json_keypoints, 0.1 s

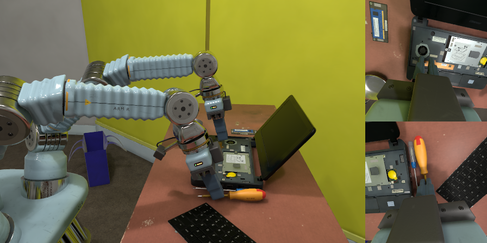R 672 -121 18, 38 2 -93, 4 -100 0, 4. L 687 135 47, 25 -1 -97, -3 -100 0, 13. Camera 666 -682 415, -11 92 -37, 99 12 -1
{"right": {"points": [627.0, -122.6, 129.3, 671.9, -108.9, 18.3, 672.9, -132.5, 18.3]}, "left": {"points": [656.1, 135.4, 163.1, 686.1, 118.2, 47.0, 687.2, 151.2, 47.1]}}

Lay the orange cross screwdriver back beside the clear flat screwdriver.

{"right": {"points": [627.3, -122.0, 127.9, 671.8, -102.9, 16.7, 673.2, -137.5, 16.7]}, "left": {"points": [656.3, 135.4, 163.0, 686.2, 118.2, 46.9, 687.4, 151.2, 47.0]}}
